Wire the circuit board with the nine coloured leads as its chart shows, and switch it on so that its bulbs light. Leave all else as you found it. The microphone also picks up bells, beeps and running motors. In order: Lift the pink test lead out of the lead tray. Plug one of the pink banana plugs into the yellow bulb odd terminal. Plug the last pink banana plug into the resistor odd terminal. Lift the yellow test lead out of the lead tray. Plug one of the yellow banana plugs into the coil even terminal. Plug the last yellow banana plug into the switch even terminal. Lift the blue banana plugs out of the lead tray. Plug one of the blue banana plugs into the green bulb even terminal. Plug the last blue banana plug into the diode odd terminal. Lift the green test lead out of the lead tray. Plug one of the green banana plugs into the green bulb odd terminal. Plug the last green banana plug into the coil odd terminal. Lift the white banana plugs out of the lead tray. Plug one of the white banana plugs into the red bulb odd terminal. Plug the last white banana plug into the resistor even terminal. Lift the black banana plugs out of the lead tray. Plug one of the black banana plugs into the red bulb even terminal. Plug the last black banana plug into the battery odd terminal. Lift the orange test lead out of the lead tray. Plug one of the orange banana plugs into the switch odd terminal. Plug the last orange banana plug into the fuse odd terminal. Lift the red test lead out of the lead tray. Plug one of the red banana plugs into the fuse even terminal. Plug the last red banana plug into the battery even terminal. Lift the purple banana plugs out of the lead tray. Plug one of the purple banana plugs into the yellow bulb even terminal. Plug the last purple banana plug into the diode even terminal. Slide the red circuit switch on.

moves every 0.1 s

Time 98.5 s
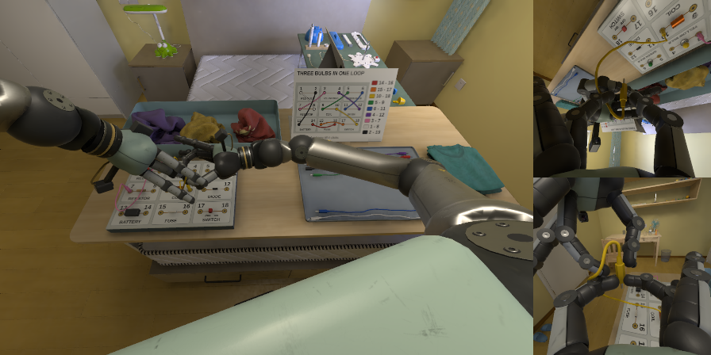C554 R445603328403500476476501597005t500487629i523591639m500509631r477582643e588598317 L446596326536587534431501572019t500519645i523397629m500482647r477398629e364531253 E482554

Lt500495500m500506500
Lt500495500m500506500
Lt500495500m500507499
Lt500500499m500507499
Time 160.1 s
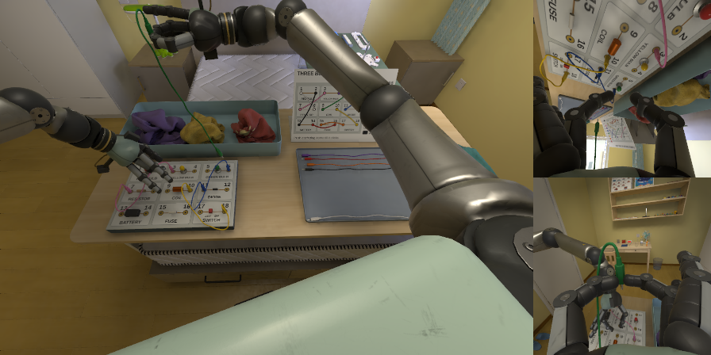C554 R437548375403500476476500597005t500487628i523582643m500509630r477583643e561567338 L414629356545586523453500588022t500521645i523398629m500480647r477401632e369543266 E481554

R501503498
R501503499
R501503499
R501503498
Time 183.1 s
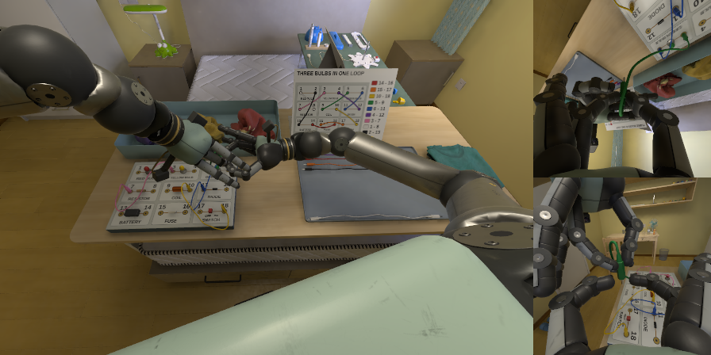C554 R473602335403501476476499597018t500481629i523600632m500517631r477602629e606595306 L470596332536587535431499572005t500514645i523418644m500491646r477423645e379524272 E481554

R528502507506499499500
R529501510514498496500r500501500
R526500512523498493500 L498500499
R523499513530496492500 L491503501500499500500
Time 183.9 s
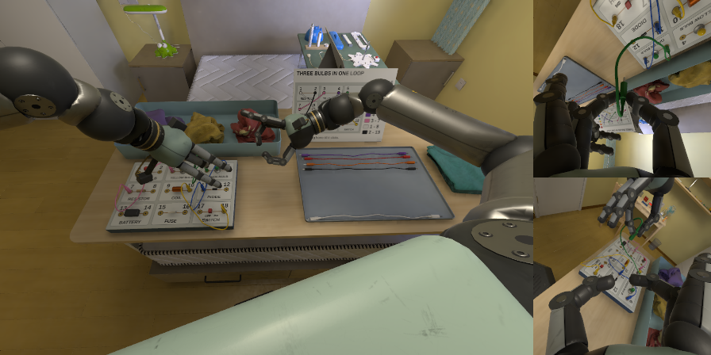C554 R495604347412540476455440566018t500481629i523600632m500517631r477603629e615574309 L455603337533587537426500568005t500514645i523418644m500491646r477423645e372529267 E481554

R521498514533485490500e495476514 L451523511500494501500e484514482
R521499512531483490500 L451523511500494501500e486511482
R522501510531481489500 L449523512500494501500
R521507503529479488500 L448525512500494501500
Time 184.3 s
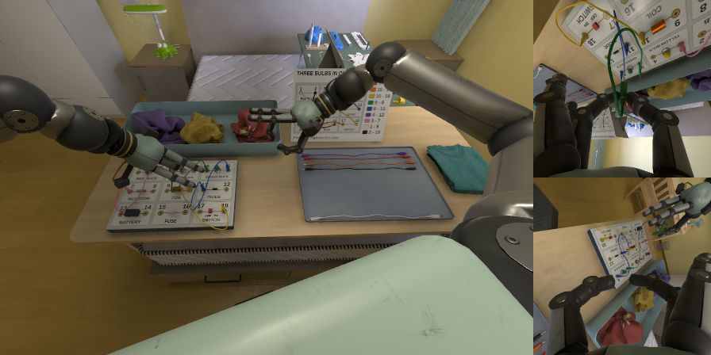C554 R505605352426563479433428520018t500481629i523600632m500517631r477603629e614565314 L434613343529587539421499561005t500514645i523418644m500491646r477423645e366536259 E481554

R520514497528478488500 L448525512500494501500
R521519491527475488500 L448525511500494500500
R522521488526473487500e497486505 L451525511500494500500
R521521487524472487500e497481506 L460528509500495501500
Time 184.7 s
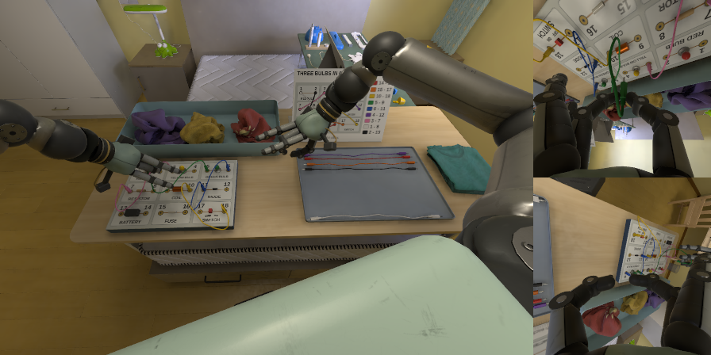C554 R515614348447583483424444465018t500481629i523600632m500517631r477603629e613559316 L412625348526588541416499554005t500514645i523418644m500491646r477423645e362542253 E481554

R521521488521471487500e495480507 L471533506500496501500
R521521489518471487500e494481509 L485536503t500489495i500501500m500517492
R521521489517470486500e491481508 L494538501t500490496m500515493
R520521488515470486500e490479509 L499535499i500502500
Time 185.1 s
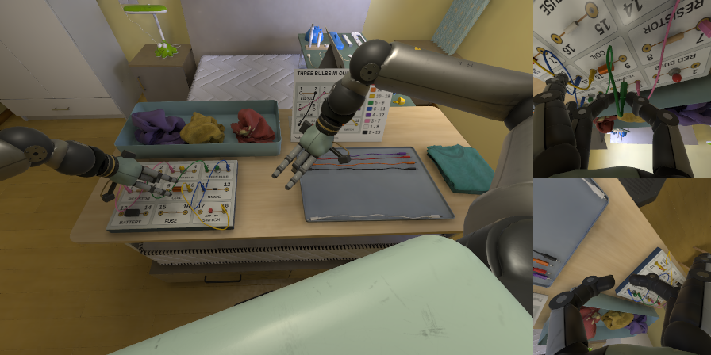C554 R525623344470595489442473423018t500481629i523600632m500517631r477603629e611551318 L406641350524588541415499552005t500514644i523419644m500491646r477423645e362549254 E481554

R519522487512471486500e488478510 L500530499i500503501
R519527485509474487500e486484510 L501521499i500503501
R518532483506479489500e491492508 L501512498
R517538482504485493500e493502505 L500504499
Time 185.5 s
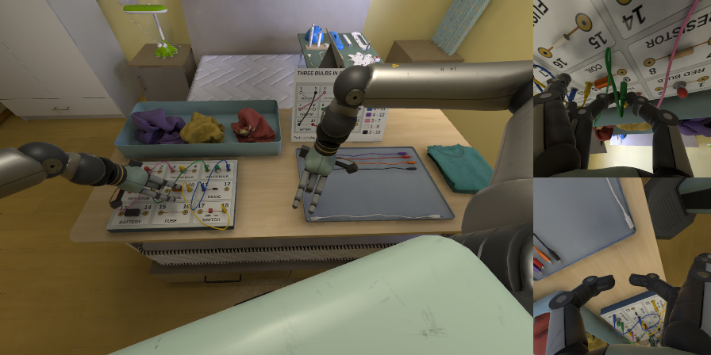C554 R532634339489599493468490406018t500481629i523600632m500517631r477603629e607544321 L407648350524588541415499552005t500514644i523422645m500491646r477422645e363554256 E482554

R517541481503490495500
R516542479502492496500
R515540480501492496500
R511530485501494497500
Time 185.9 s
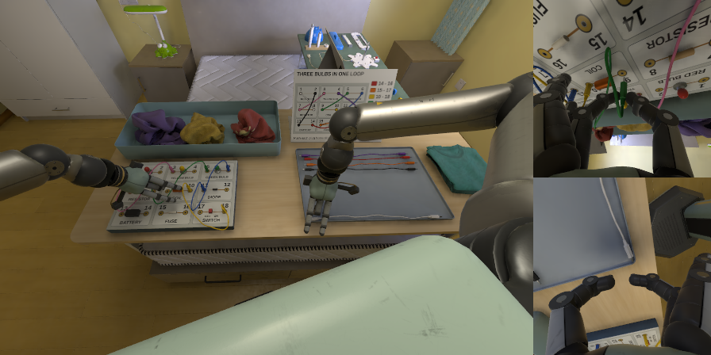C554 R540655330497600495482495402018t500481629i523600632m500517631r477603629e607551321 L406650350524588542415499552005t500514644i523422645m500491646r477422645e363554256 E481554

R507519490501496498500
R503508495
hold
hold
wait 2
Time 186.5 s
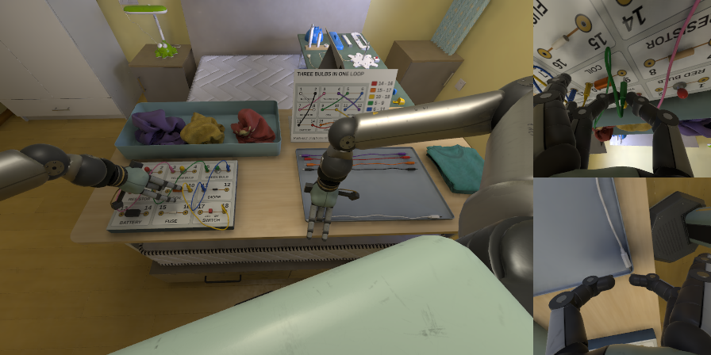C554 R541658328499600496484496401018t500481629i523600632m500517631r477603629e607554322 L407649350524588542415499552005t500514644i523422645m500491646r477422645e363554256 E481554

L502503499500500498500
L503506498500500497500
L502507499
L502505501500500499500
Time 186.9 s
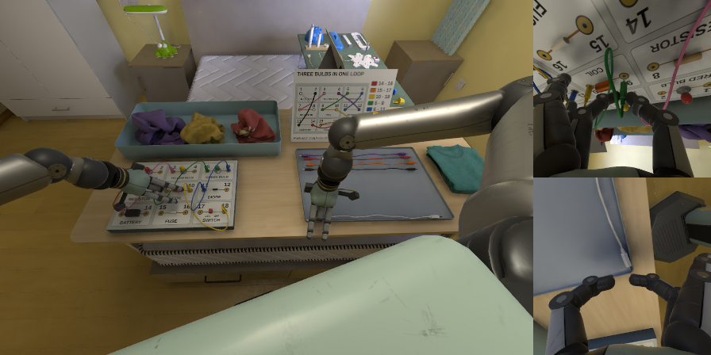C554 R541658328499600496484496401018t500481629i523600632m500517631r477603629e607554322 L407652350527587541415501552005t500514644i523422645m500491646r477422645e363556256 E481554

L502504502
L502504503
L501505501
L500505499
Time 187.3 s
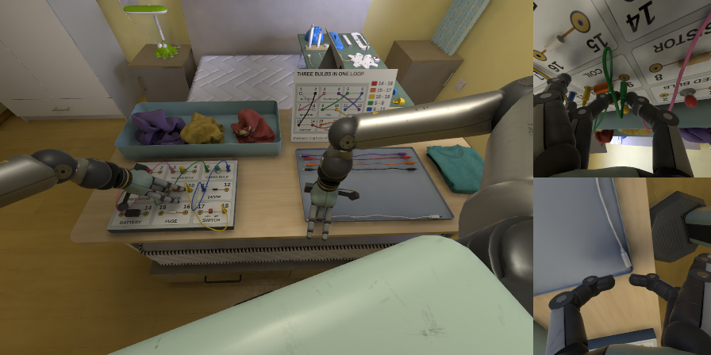C554 R541658328499600496484496401018t500481629i523600632m500517631r477603629e607554322 L408654351527587541415502552005t500514644i523422645m500491646r477422645e364557257 E481554

L500504498
L500503498t500487495m500520490
Lt500485494m500523488
Lt500483492m500526485
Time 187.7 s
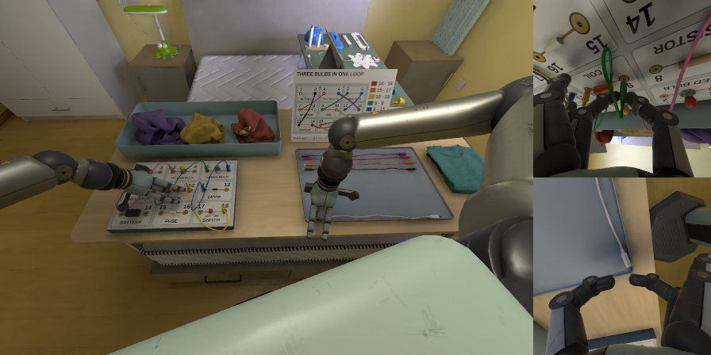C554 R541658328499600496484496401018t500481629i523600632m500517631r477603629e607554322 L408654351527587542415502552005t500513644i523422645m500491646r477422645e364558258 E481554

L500503498t500480490m500531481
L500505498t500478488m500534478
L499507497m500533479
L499509497
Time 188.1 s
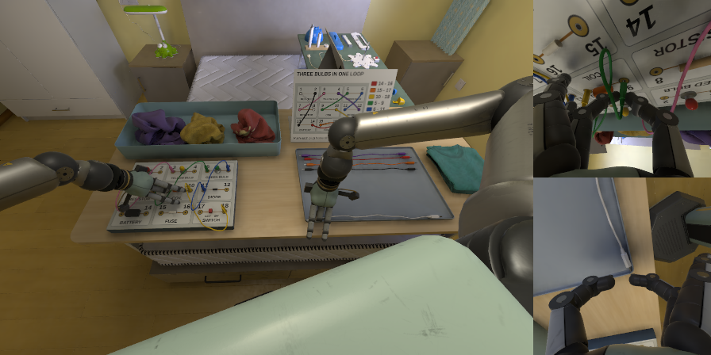C554 R541658328499600496484496401018t500481629i523600632m500517631r477603629e607554322 L408655351527587542415502552004t500512644i523422645m500491646r477422645e364558258 E481554

L499510497
L499512497
L499513496
L499512496
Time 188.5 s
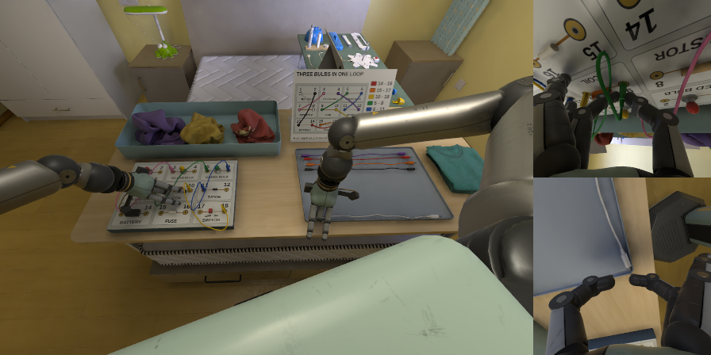C554 R541658329499600496484496401018t500481629i523600632m500517631r477603629e606554322 L407657352528586542415502552004t500512643i523422645m500490646r477422645e364559258 E481554

hold
L499509496
hold
L499508496
L500504497
L500500498
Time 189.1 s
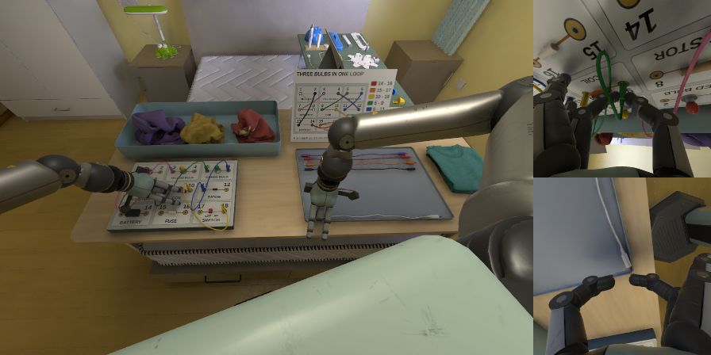C554 R541658329499600496484496401018t500481629i523600632m500517631r477603629e606554322 L407657352527586542415502552004t500512643i523422645m500491646r477422645e364559258 E481554

L500499498
hold
hold
Lt500510500i500506502m500494499r500503500
Lt500511499
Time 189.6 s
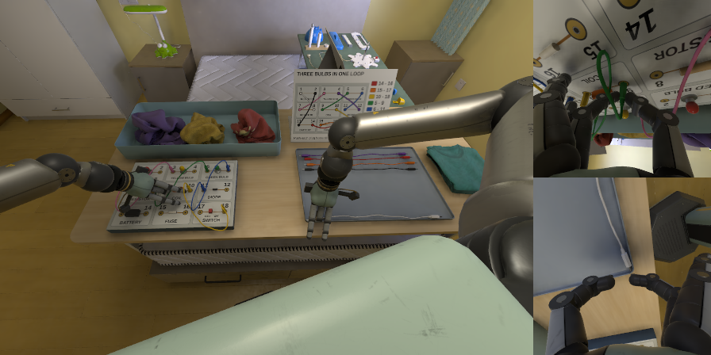C554 R541658328499600496484495401018t500481629i523600632m500517631r477603629e607553322 L408657351527587541415502552005t500513644i523423645m500490646r477423646e364559258 E481554

L500500499t500510498r500503501
Lt500508499i500503501m500493499r500504501
Lt500502501i500502500m500491501
Lt500499502m500494501
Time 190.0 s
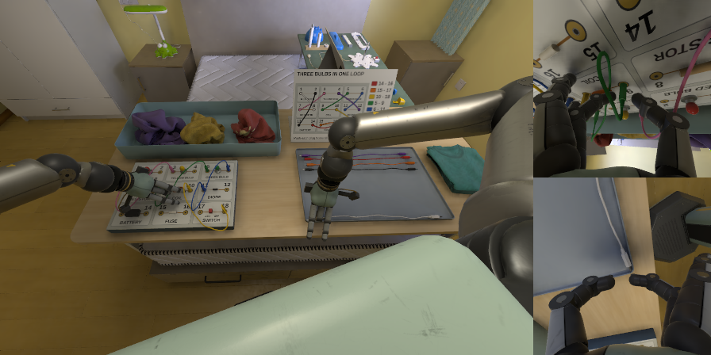C554 R541658328499600496484496401018t500481629i523600632m500517631r477603629e607554322 L408657351527587541415502552023t500523642i523429647m500482645r477428647e364559258 E481554

Lt500498502m500497502
hold
Lt500499501m500500501
hold
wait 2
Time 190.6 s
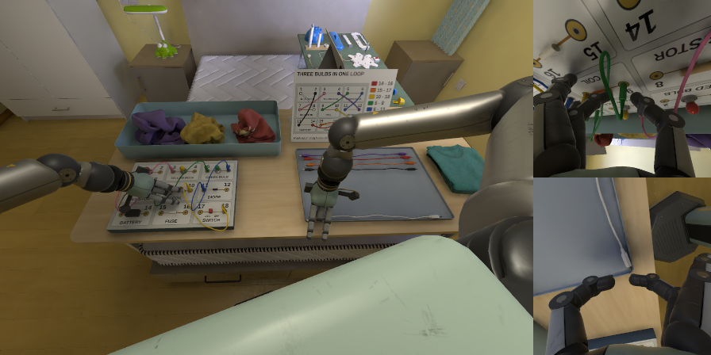C554 R541658328499600496484495401018t500481629i523600632m500517631r477603629e607554322 L408657351527587541415502552025t500521645i523429647m500479647r477429647e364559258 E481554

L500497499
L499494500
L498488500
L498482500499500500500
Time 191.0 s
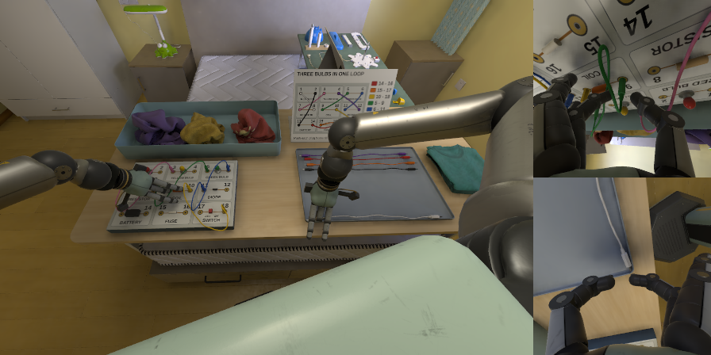C554 R541658328499600496484495401018t500481629i523600632m500517631r477603629e607554321 L407654351527587541415502552025t500521645i523429647m500479647r477429647e364558257 E481554

L498478499e499488499
L499477498e498487499
Re498498502 L499481497e499491497
L499487498e499495500
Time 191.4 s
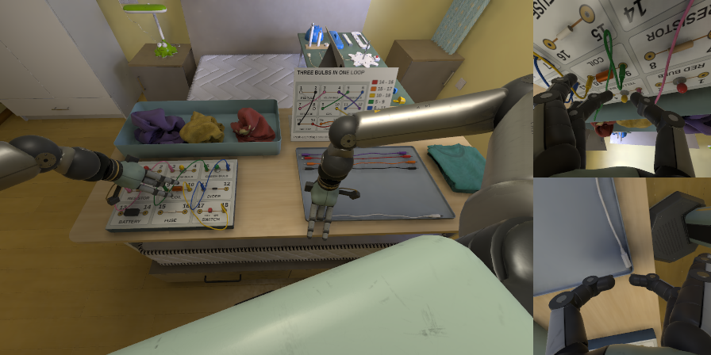C554 R541657328499600496484496401018t500481629i523600632m500517631r477603629e607553321 L406644351527587541415502552025t500521645i523429647m500479647r477429647e363553256 E481554

Le501497502
L500499499
hold
hold
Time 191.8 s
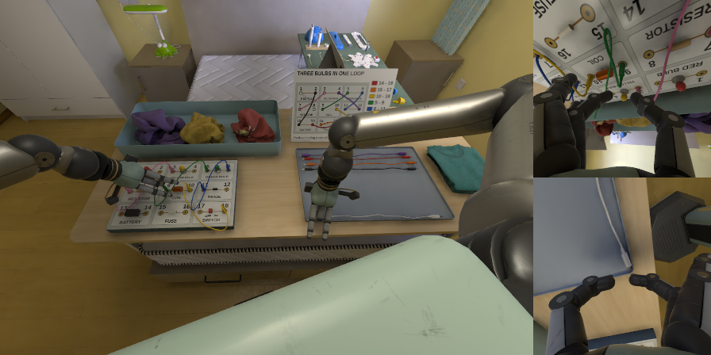C554 R541657328499600496484495401018t500481629i523600632m500517631r477603629e607553322 L406644351527587540415502552025t500521645i523429647m500479647r477429647e363552255 E481554

R500504496501494500500 L501490496
R499509494501487500500 L501481494
R497515491500480499500 L500478494
R497519490500476499500 L499481495
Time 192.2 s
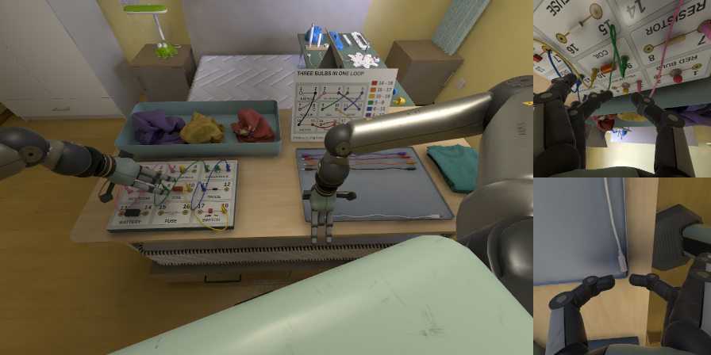C554 R540662326500600496507496400018t500481629i523600632m500517631r477603629e605555323 L406637349527587541415502552025t500521645i523429647m500479647r477429647e361549253 E481554

R497519492500480500500 L500489497
R499516496500489500500
R500511498500495500500 L501499499
R500506499
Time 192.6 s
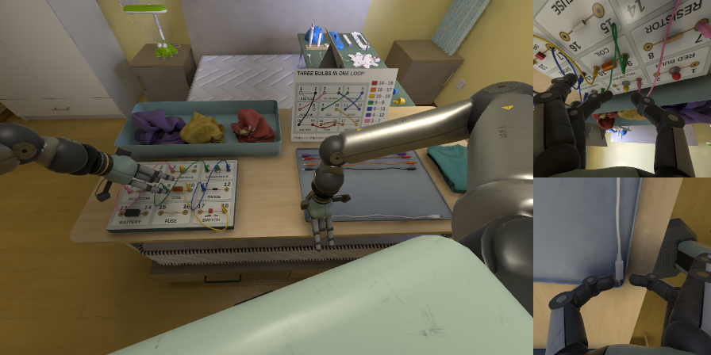C554 R539669324501600496522496403018t500481629i523600632m500517631r477603629e602558325 L406635349527587540415502552025t500521645i523429647m500479647r477429647e361548252 E481554

hold
R501501498
R501503496
R501506494
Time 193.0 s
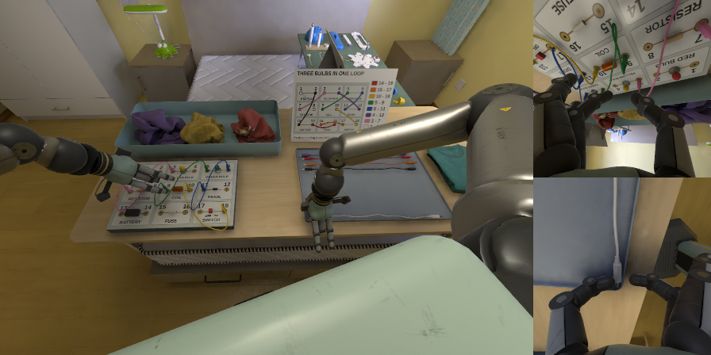C554 R540670324501600496522496403018t500481629i523600632m500517631r477603629e602559325 L406635349527587540415502552025t500521645i523429647m500479647r477429647e361548252 E481554

R501505493
R501502492
hold
hold
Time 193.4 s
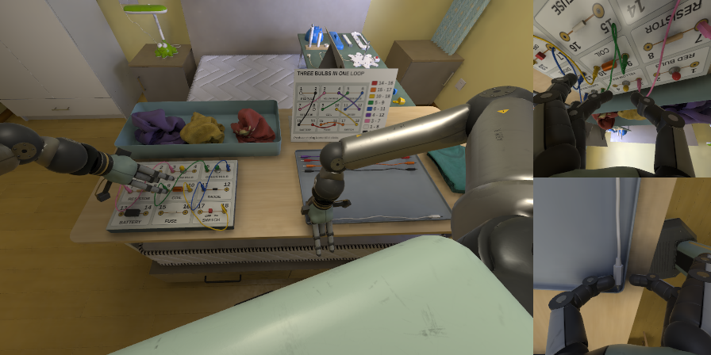C554 R540671321501600496522496403018t500481629i523600632m500517631r477603629e602560325 L406635349527587540415502552025t500521645i523429647m500479647r477429647e361548252 E481554

hold
Rt500500501
hold
hold
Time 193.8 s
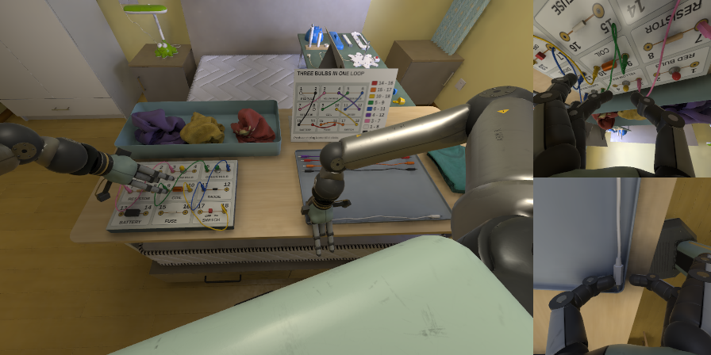C554 R540671321501600496522496403018t500481629i523600632m500517631r477603629e602560325 L406635349527587540415502552025t500521645i523429647m500479647r477429647e361548252 E481554

hold
R501496500501506500500t500501500e498496501 L498492495t500499500i500468483m500502500r500468482
R502492502501513500500 L497484493500502500500t500500501i500472486r500473486
R503488503500521500500 L500478496501509500500t500500501i500480489r500480489
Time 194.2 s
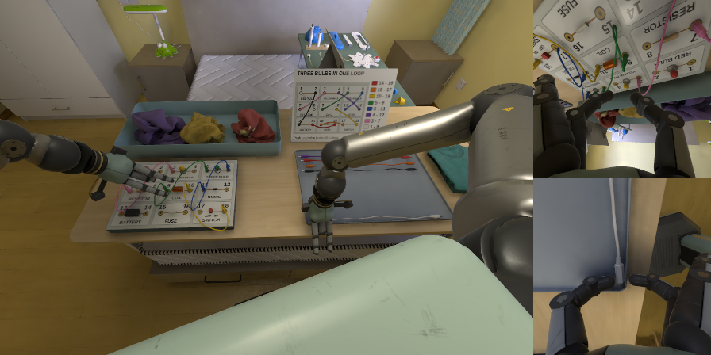C554 R540669322501600496509496400018t500482629i523600632m500517631r477603629e603559324 L406631347528587540416502555023t500521645i523403634m500480647r477405635e360547250 E481554

R503488503499526500500 L506477503501518501500t500501500i500493494r500491494
R502494503500521500500 L514486514501527501500t500500499r500494495
R502502502500511500500 L520498522501531500500e522491541
R501506501500505500500 L518505520501525500500i500496496r500498498
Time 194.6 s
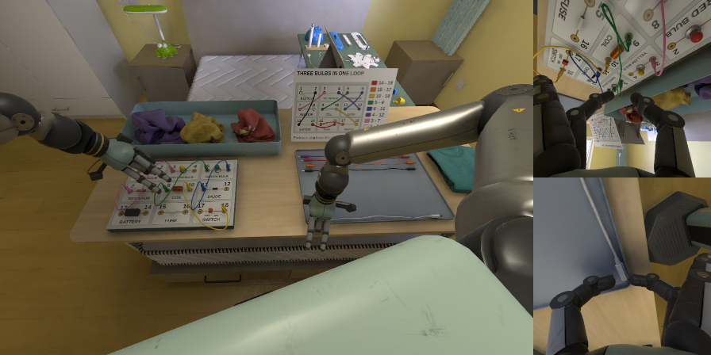C554 R541667324500600496484496401017t500482629i523600632m500517631r477603629e605558323 L411627352540587529440501580023t500521645i523402633m500481647r477400632e365542260 E481554

R501505500 L511504513502516500500r500496496
L505502503501508500500i500497498r500496496
R499499498 L501500498
R499499502 Li500496496
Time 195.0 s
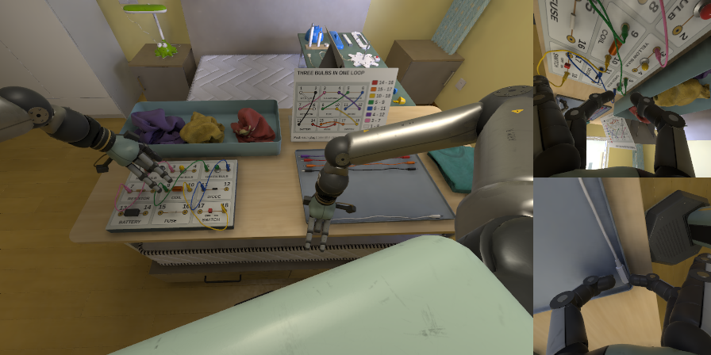C554 R541668324500600496482496402017t500482629i523600632m500517631r477603629e605559323 L414628355544587524453500588023t500521644i523400632m500481647r477400632e369542266 E481554

R499500507 Li500497497
R499502509
R499504509
R499503508
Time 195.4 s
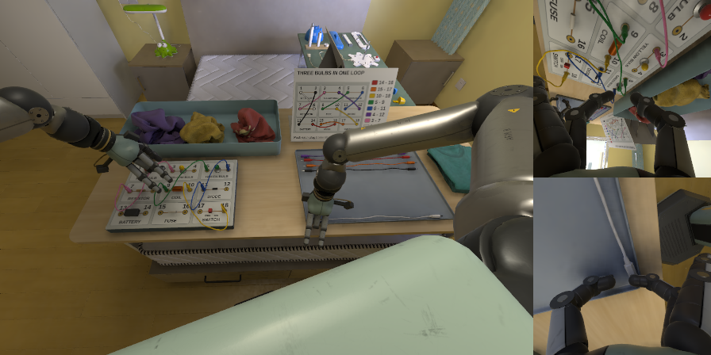C554 R541669327500600496483496402017t500482629i523600632m500516629r477603629e604559324 L414628355544587524452500588023t500521644i523398629m500481647r477400632e369542265 E481554

R499503508e494499504
R499503509m500501502e494499504
R500503508e495500503
R500502504
